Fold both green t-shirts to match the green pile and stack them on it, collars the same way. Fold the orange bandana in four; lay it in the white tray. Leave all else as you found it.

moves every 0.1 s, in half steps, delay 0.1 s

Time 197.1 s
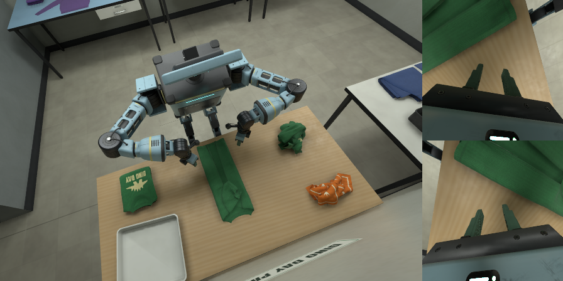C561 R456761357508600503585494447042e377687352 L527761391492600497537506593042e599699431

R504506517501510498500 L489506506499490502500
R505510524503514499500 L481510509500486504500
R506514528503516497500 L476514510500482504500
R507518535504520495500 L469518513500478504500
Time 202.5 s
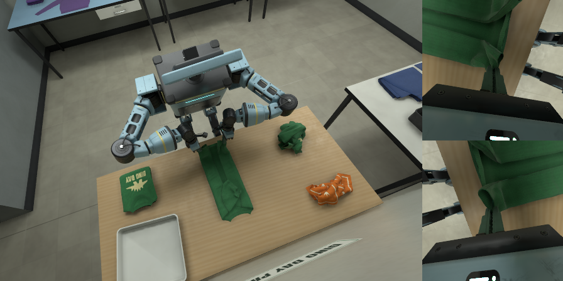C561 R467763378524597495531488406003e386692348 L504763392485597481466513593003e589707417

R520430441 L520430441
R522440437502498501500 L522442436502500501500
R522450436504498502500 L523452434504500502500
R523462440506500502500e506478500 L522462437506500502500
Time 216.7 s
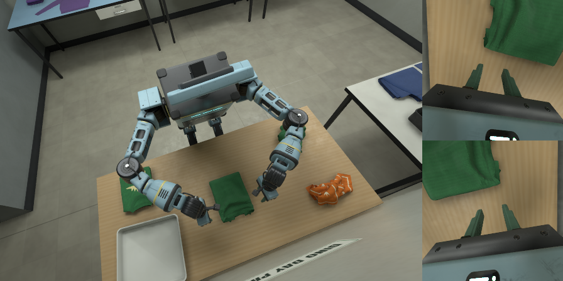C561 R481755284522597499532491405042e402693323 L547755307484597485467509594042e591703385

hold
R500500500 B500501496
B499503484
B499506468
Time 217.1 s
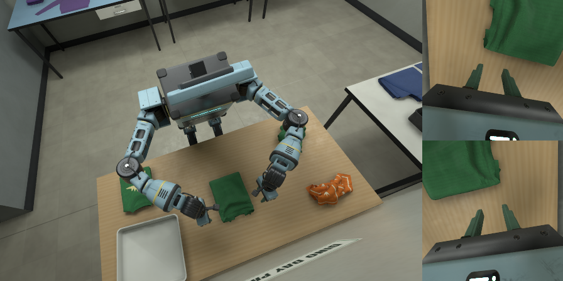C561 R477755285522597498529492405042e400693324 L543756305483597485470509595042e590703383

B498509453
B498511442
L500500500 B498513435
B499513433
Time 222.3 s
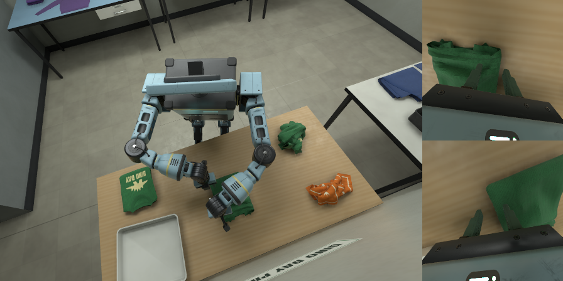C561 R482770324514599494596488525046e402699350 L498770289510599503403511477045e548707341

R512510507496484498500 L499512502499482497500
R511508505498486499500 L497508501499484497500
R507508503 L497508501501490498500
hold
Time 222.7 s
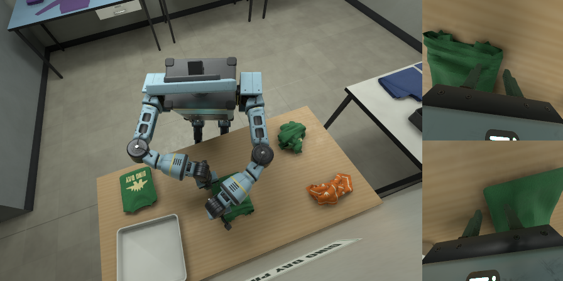C561 R484772325515599494594488533049e404700349 L497772290512599504406512468048e546707341

L500500500
R500498500500498500500
hold
R500500500
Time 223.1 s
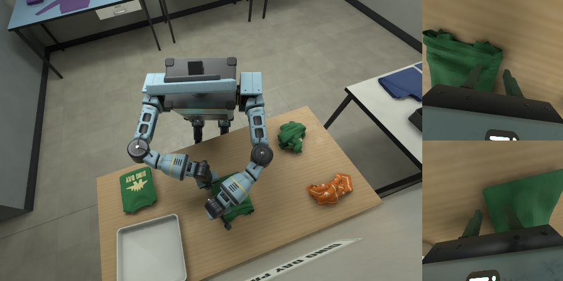C561 R484772325515599494593488534049e404700349 L497772290512599504406512468048e546707341

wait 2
R502506501 L499506502
R504512502503500497500 L498512504502500496500
R506522502507500494500 L498522504503500493500
R504528502507500494500 L498528504503500493500
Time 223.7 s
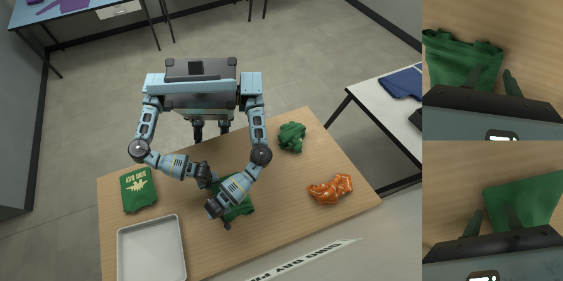C561 R485775325517598497593485533049e404703350 L497774290514599505407515468048e544709341

R504532502 L498532504
R502530501503500499500 L500528500
R502524501 L500522500
R500518500 L500516500
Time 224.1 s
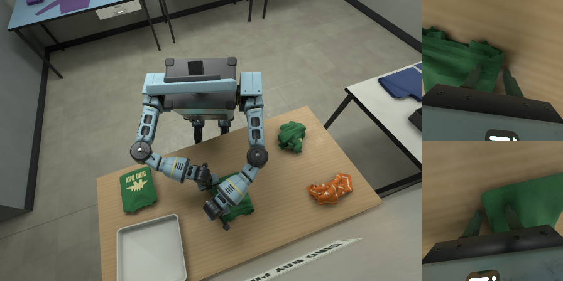C561 R485781326519598499593483533049e405707350 L497781290516599506407517468048e541712342

L500508500
hold
hold
L500504500501500498500
hold
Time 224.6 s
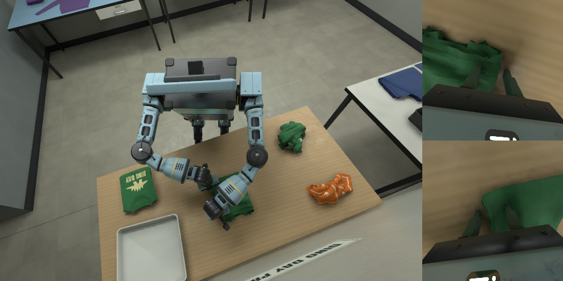C561 R485782326519598499593483533049e405708350 L497781291516599506407517468048e541712342

hold
hold
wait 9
R502504501500500500491 L504506502500500500492
R506506502500500500483 L506506502500500500484
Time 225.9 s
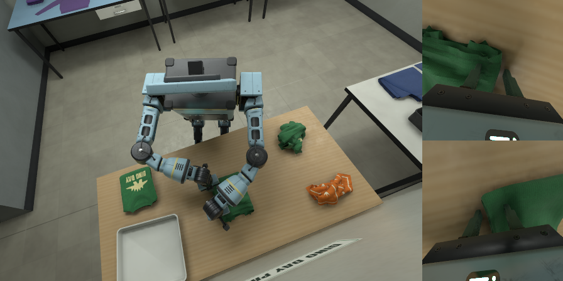C561 R485782326519598499593483533041e405708350 L497781291516599506407517468046e541712342

R508506501 L510506502
R508504501500500500490 L510506502500500500490
R509504504500500500490 L510506502
R507506503499500502492 L508506501500500500490
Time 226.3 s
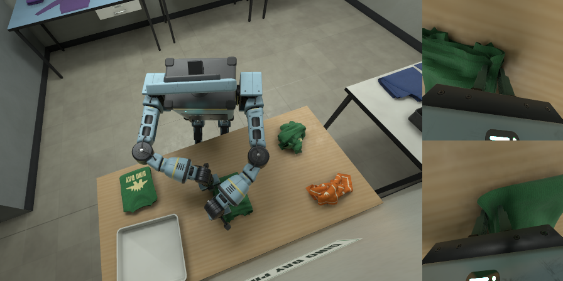C561 R487782326519598499593482533022e406708350 L499781291516599505407517468023e543712342

R507508503 L510508502
R506508502500500500497 L507508503500500500497
R506508502 L507508503
R506510502502500501493 L508510501500500500493
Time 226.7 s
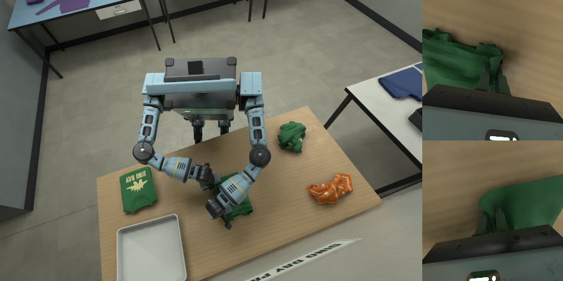C561 R488782327519598499593482533013e407708350 L500781292516599505407517468014e545712342

R509510504502500501493 L512510503500500500493
R511510505 L516512504502500501495
R509510504 L512512503502500501495
hold
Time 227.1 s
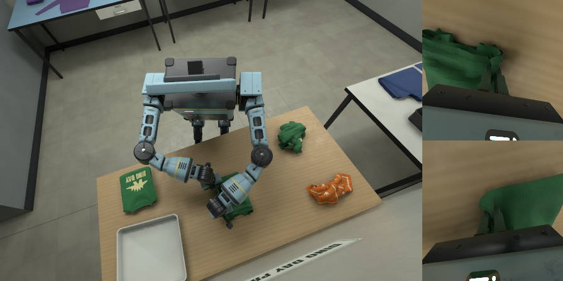C561 R490782327519598499593482532008e409708350 L501781292516599505407516468008e547712342

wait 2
R504500502 L507500499
R503488503 L509490499
R503478503 L507480499
R503470503 L503472499
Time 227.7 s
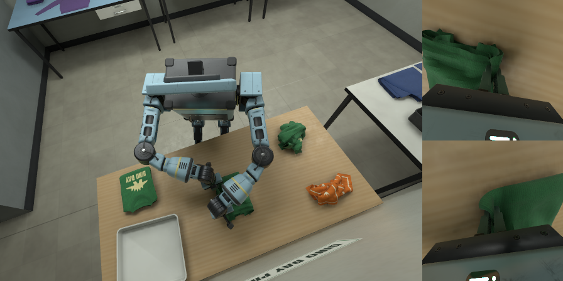C561 R490779328519598499593482532007e408707349 L502779292516599506407517468008e549711342

R503464503499498502500 L503466499
R502460501498498504500 L504462500499500502500
R506456502498500504500 L506456500498500504500
R507452505500500506500 L507452503498500506500
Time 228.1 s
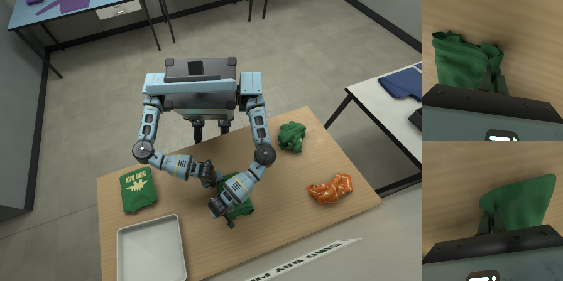C561 R491772328517598498593484533007e409702349 L503772292515599505407516468008e552707342

R509446504499500508500 L507446503497500507500
R509442504496500509500 L508442501497498507500
R507438505496500509500 L507438503498500510500
R506436507497500512500 L507434505497500512500
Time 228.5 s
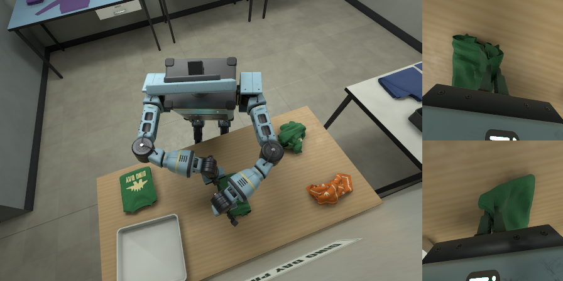C561 R493760329511599496594491533007e413693349 L504760293509600503406510467008e559701343

R503436508497500512500 L504434506495500511500
R501436507497502512500e519448506 L501434507495500511500
R497438507497502512500 L498438506495500511500
R491442507495500513500 L491442505496500514500
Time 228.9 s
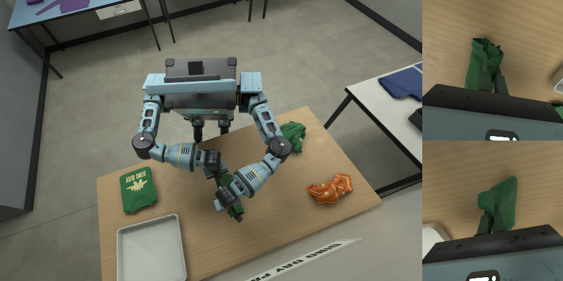C561 R493745330503600494595499532007e417683350 L505745294501600500405501467008e565696344

R486448507495500513500 L485446505496500514500
R481452505497500512500 L481452503495500511500
R479456504498500510500 L480458502496500509500
R477462503498500510500 L478462502496500509500
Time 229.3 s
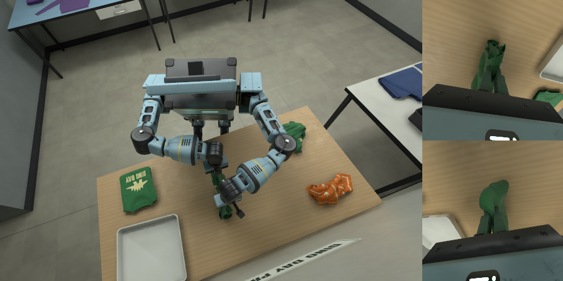C561 R490734331494599490594509532007e418675351 L502734295491600497406491468008e567692345

R479468504498500510500 L478466502497500507500
R480472502497500507500 L480470502497500507500
R480474502498500506500 L480474501497500507500
R481478503500500506500 L482478501498500506500
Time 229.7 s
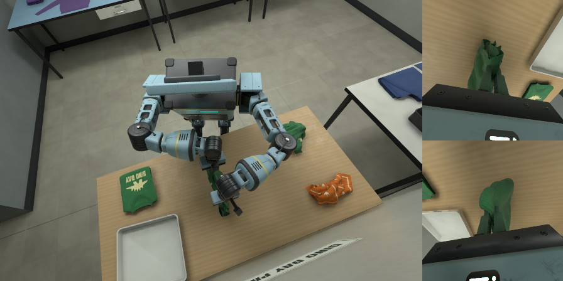C561 R485727332488599488593515532007e416670353 L497727296486599495407485468008e565690345

R488486502 L489488500
hold
L500500500
hold
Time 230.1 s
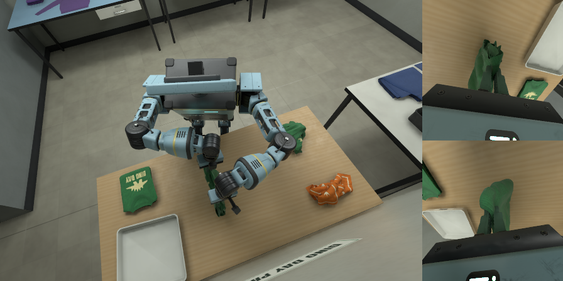C561 R483724332486598488593517532007e416669353 L495724296484599494407483468008e565689344

hold
hold
hold
hold
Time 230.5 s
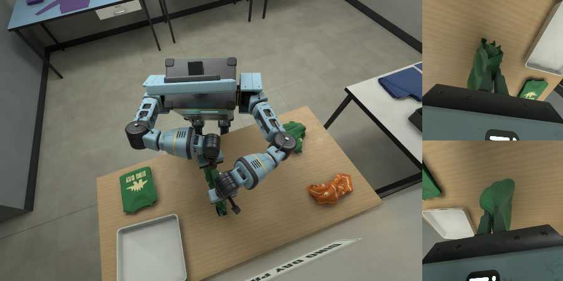C561 R483724332486598488593517532007e416669353 L495724296484599494407483468008e565689344

hold
hold
hold
hold
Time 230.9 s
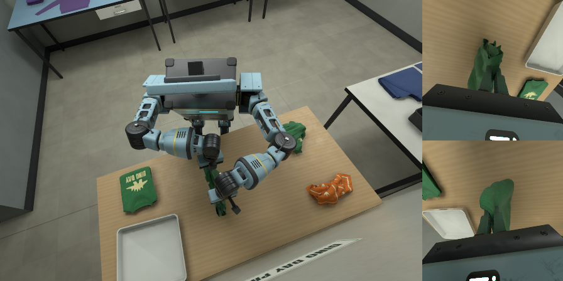C561 R483724332486598488593517532007e416669353 L495724296484599494407483468008e565689344

hold
R494488500499500502500 L494490498499500502500
R488476497498500504500 L488478497498500504500
R482468497498500506500 L482466497498500506500
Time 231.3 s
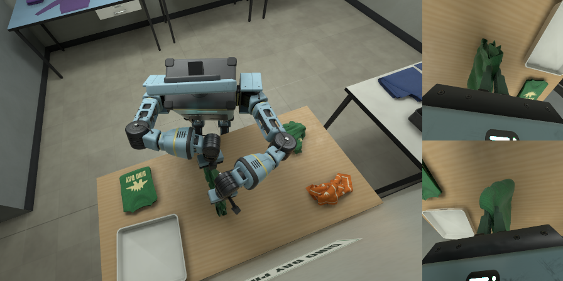C561 R482722331485598487593519532007e415668354 L494722296483598494407482468008e564688344

R475464498498502506500 L476462495497500507500
R466464499497502507500 L467464495497498507500
R458470498496500509500 L458472498497498507500
R445480501498498510500 L446480499497500507500e469488496
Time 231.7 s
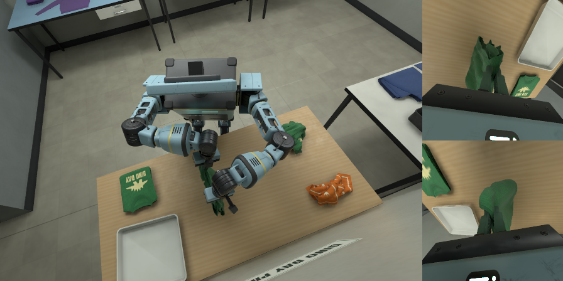C561 R476715331481597485592523531007e411664355 L488715295478597492408477468008e559685343

R437488506499498508500e452484512 L438488504497500507500e465488496
R429492514497500507500e442484515 L432492513497498507500
R424494521497500507500e435490516 L428492522497498507500
R425494525500500506500e434494518 L427494526497498507500
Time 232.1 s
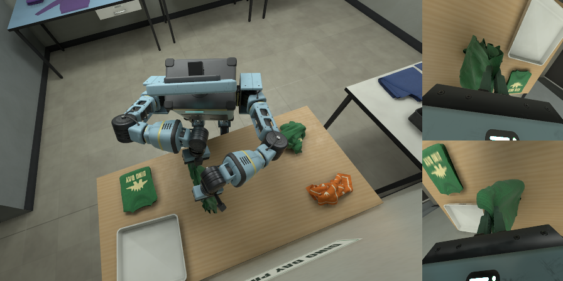C561 R460713334475595483590530531007e399661358 L472712298472596490410471468008e551683342

R430496527500500506500e440494520 L433498526498498506500
R440498525e449496520 L443498524498500506500
R450498522500498504500 L452498521498500504500
R458498517500498504500 L461498516498500504500
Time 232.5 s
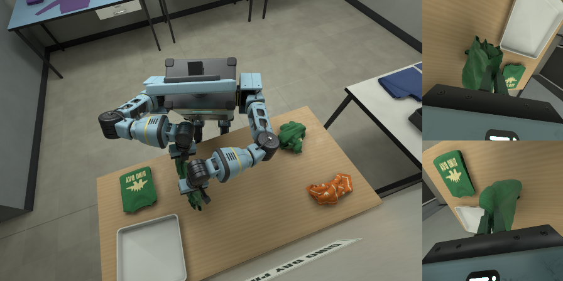C561 R448712338472594482589532531007e386660363 L461712303469594489411467468008e544683342

R469498513 L471498512
R484500508499502502500 L486500507
hold
hold
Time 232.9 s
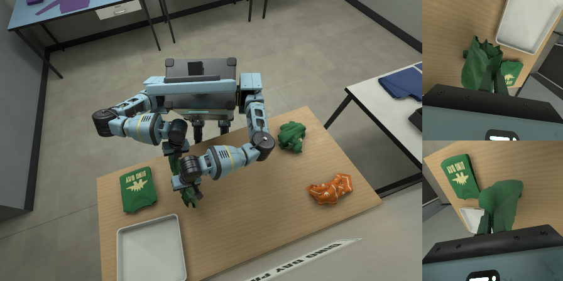C561 R442712341471594481589534531007e383660364 L455712306468594488412466468008e541682342

L501500498
hold
hold
R500500500
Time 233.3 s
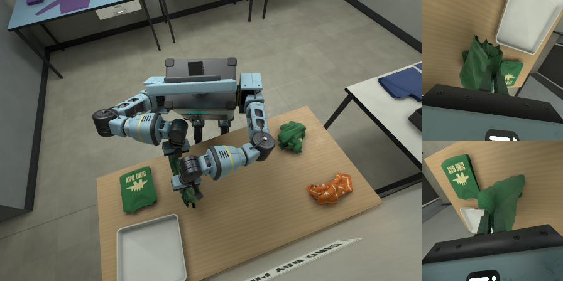C561 R442712341470594481589534531007e383660364 L455712305468594488412466468008e541682342

hold
B500498500
B500495500
B500491500
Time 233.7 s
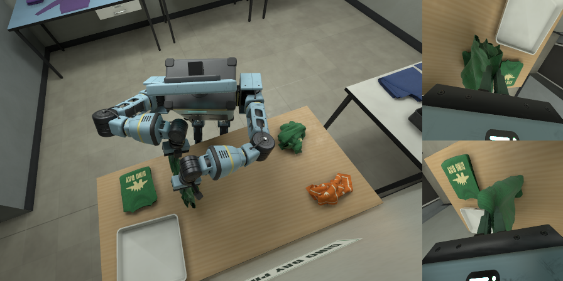C561 R442712341470594481589534531007e382660364 L455712305468594488412466468008e540682342

B500487500
B500484500
B500480500
B501477500
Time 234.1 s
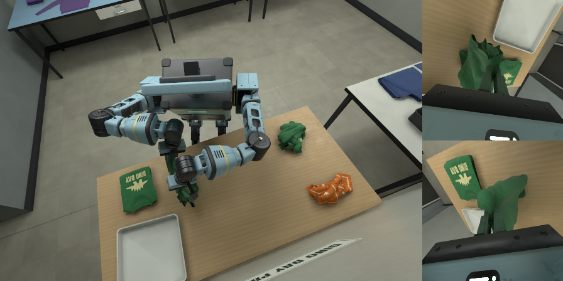C561 R436712341470594481589534531007e375660365 L449712306468594488412466468008e533682342

B501474500
B500471500
B500468500
B500466500
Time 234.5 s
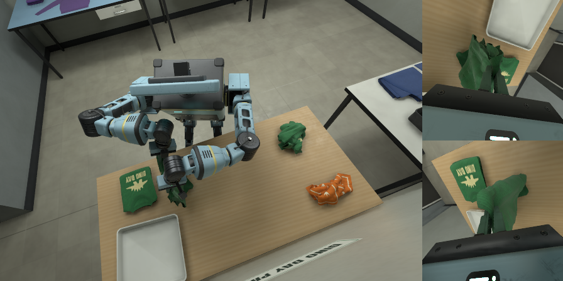C561 R424712342470594481589534531007e363660365 L437712306468594488412466468008e521682343

B501464500
B501463500
B500463500
L500500500 B500463500
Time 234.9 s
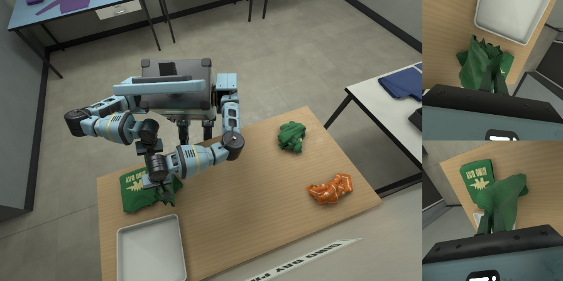C561 R408712342470594481589534531007e347660366 L421712307468594488412466468008e505682344

B500462500
B501462500
B501463500
B500464500
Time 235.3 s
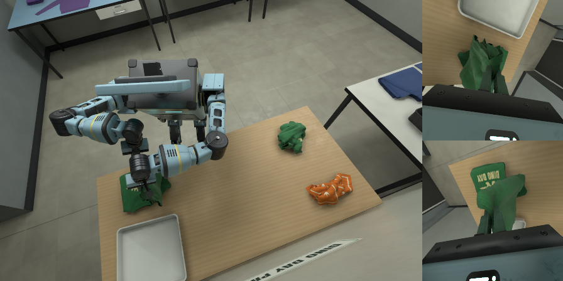C561 R391712343470594481589534531007e330660367 L404712308468594488412466468008e488682344

B500466500
B500468500
B501470500
B501473500
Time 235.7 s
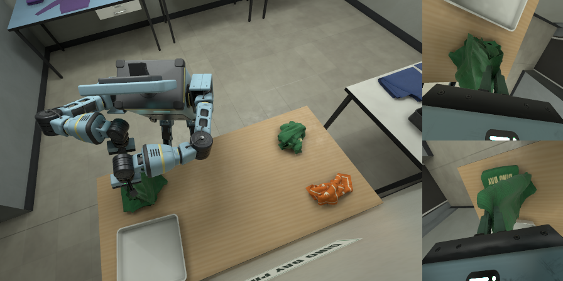C561 R376712344471594481589534531007e316660368 L389712309468594488412466468008e474682345

B500476500
B500479500
B500482500
B500486500
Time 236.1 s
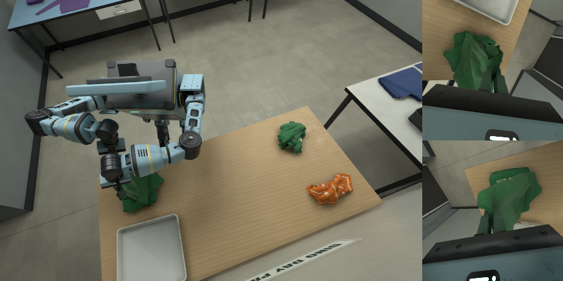C561 R366712345471594481589534531007e306660368 L379712310468594488412466468008e464682346

B500490500
B500494500
hold
hold
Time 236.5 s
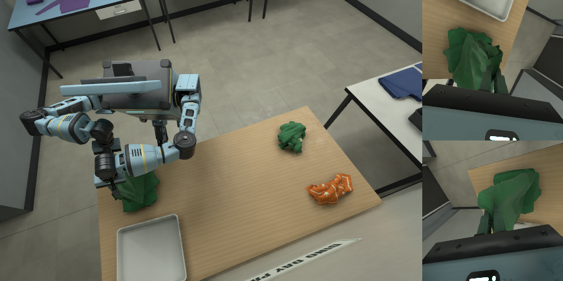C561 R362712345471594481589534531007e303660368 L375712310468594488412466468008e461682346

hold
hold
hold
hold
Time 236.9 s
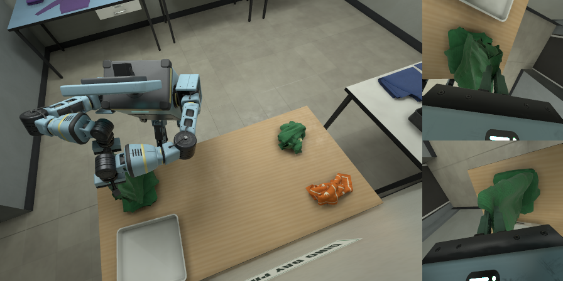C561 R363712345470594481589534531007e303660368 L376712310468594488412466468008e461682346

L500500500
hold
R500500500
hold
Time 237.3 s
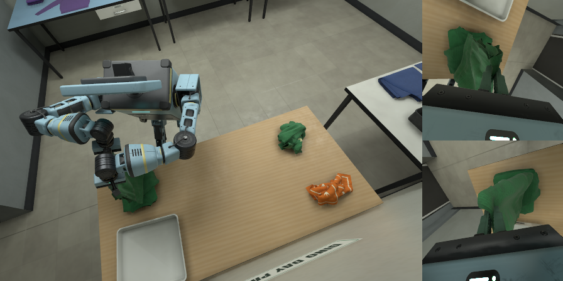C561 R363712345470594481589534531007e303660368 L376712310468594488412466468008e461682346

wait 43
R493500497 L493500495
R484500491499500502500 L484500491499500502500
R477502488498500504500e489490511 L476502486498500504500
R471502486498500506500e486480518 L470502483498500506500
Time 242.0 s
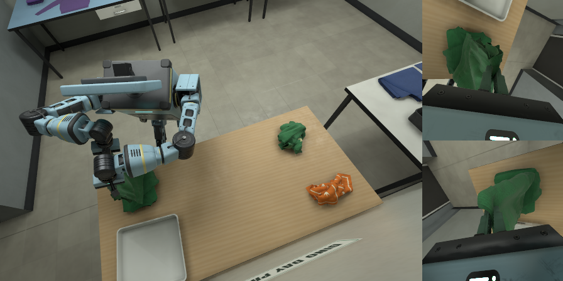C561 R360712344470593481588535531007e301660369 L373712309467594488412465468008e458683346

R462504482498500506500e482490517 L465504481497500507500
R455508479499500508500e478502512 L457508478497498507500
R451510477499500508500e476508510 L453512476497498507500
R449512477497500507500e475512509 L453514476495500507500
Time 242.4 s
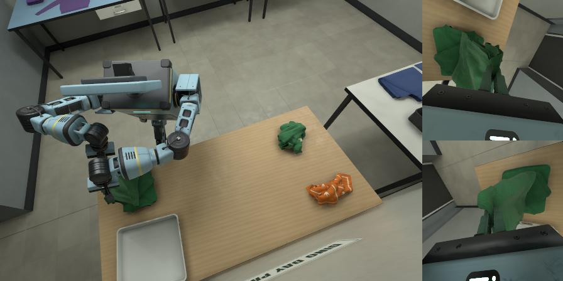C561 R350714339465591480586540531007e297659372 L364714304462592487414460468008e450684346

R452518480497500507500e475512509 L456518480495500507500
R457522482497500507500 L461520484497500507500
R465522485498500506500 L471522486497500507500
R472518489498500506500 L479520489498500506500
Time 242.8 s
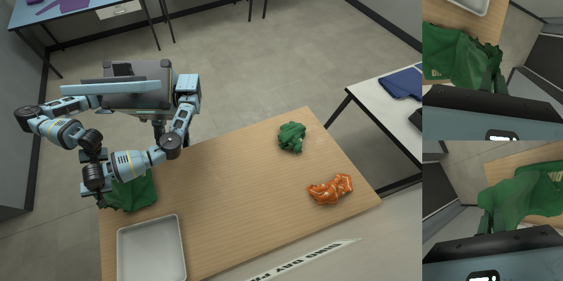C561 R342718335461589478584545530007e291663374 L356717300458590485416456469008e443687347

R477514493 L483514493498500504500
R484512496 L486510496
R493506497499500502500 L494506498
L498502499
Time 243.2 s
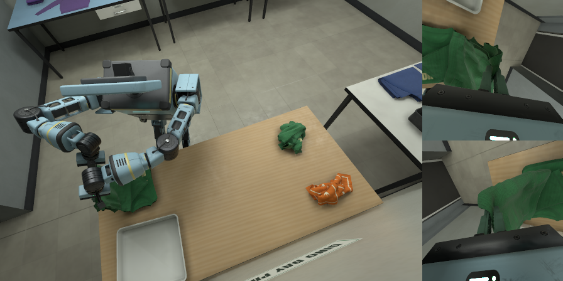C561 R337721333459588477583547530007e289664375 L352721299456589484417454470008e441688348

R500500500
hold
hold
hold
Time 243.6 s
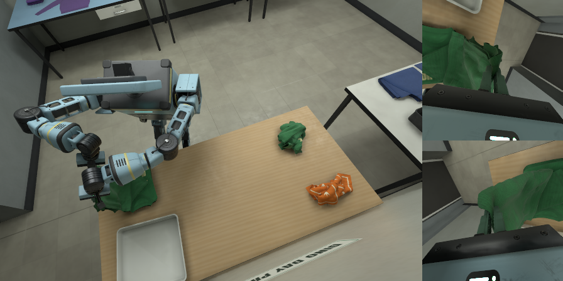C561 R337721333458588477583547529007e290664375 L352721299456589484417453470008e441688348

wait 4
R494506500 L498506499
R490512498 L494512498
R488516497 L493516497
R490518498 L495518496
